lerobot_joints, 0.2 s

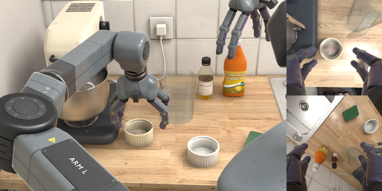R joints 148 73 -132 83 -77 106 95, 553 -493 257, 0 0 -100, 0 100 0, 151, tips 22 -87 176, 22 87 176, -22 87 176, -22 -87 176. L joints 103 11 -102 72 -79 71 -75, 650 -160 92, 18 -19 -96, -71 -71 0, 108, tips 22 63 176, 22 -64 176, -22 -64 176, -22 64 176. Torso joints 605. Camera -162 462 774, 68 -53 -51, -64 -77 -5
{"right_j1.pos": 148.4, "right_j2.pos": 73.5, "right_j3.pos": -132.5, "right_j4.pos": 82.6, "right_j5.pos": -77.5, "right_j6.pos": 106.1, "right_j7.pos": 95.1, "right_grip.pos": 100, "right_thumb_x.pos": 22.1, "right_thumb_y.pos": -87.4, "right_thumb_z.pos": 176.0, "right_index_x.pos": 22.1, "right_index_y.pos": 87.2, "right_index_z.pos": 176.1, "right_middle_x.pos": -22.1, "right_middle_y.pos": 87.2, "right_middle_z.pos": 176.1, "right_ring_x.pos": -22.1, "right_ring_y.pos": -87.2, "right_ring_z.pos": 176.1, "left_j1.pos": 103.0, "left_j2.pos": 11.1, "left_j3.pos": -101.8, "left_j4.pos": 71.8, "left_j5.pos": -78.6, "left_j6.pos": 70.6, "left_j7.pos": -75.4, "left_grip.pos": 71, "left_thumb_x.pos": 22.1, "left_thumb_y.pos": 63.3, "left_thumb_z.pos": 175.9, "left_index_x.pos": 22.1, "left_index_y.pos": -63.6, "left_index_z.pos": 175.9, "left_middle_x.pos": -22.1, "left_middle_y.pos": -63.6, "left_middle_z.pos": 175.9, "left_ring_x.pos": -22.1, "left_ring_y.pos": 63.6, "left_ring_z.pos": 175.9, "t1.pos": 605.1}

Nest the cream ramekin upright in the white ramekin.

{"right_j1.pos": 148.4, "right_j2.pos": 73.5, "right_j3.pos": -132.5, "right_j4.pos": 82.6, "right_j5.pos": -77.5, "right_j6.pos": 106.1, "right_j7.pos": 95.1, "right_grip.pos": 100, "right_thumb_x.pos": 22.1, "right_thumb_y.pos": -87.4, "right_thumb_z.pos": 176.0, "right_index_x.pos": 22.1, "right_index_y.pos": 87.2, "right_index_z.pos": 176.1, "right_middle_x.pos": -22.1, "right_middle_y.pos": 87.2, "right_middle_z.pos": 176.1, "right_ring_x.pos": -22.1, "right_ring_y.pos": -87.2, "right_ring_z.pos": 176.1, "left_j1.pos": 103.0, "left_j2.pos": 10.6, "left_j3.pos": -101.9, "left_j4.pos": 71.1, "left_j5.pos": -78.5, "left_j6.pos": 71.0, "left_j7.pos": -75.7, "left_grip.pos": 64, "left_thumb_x.pos": 22.1, "left_thumb_y.pos": 56.3, "left_thumb_z.pos": 175.9, "left_index_x.pos": 22.1, "left_index_y.pos": -59.1, "left_index_z.pos": 175.9, "left_middle_x.pos": -22.1, "left_middle_y.pos": -59.1, "left_middle_z.pos": 175.9, "left_ring_x.pos": -22.1, "left_ring_y.pos": 59.1, "left_ring_z.pos": 175.9, "t1.pos": 605.1}
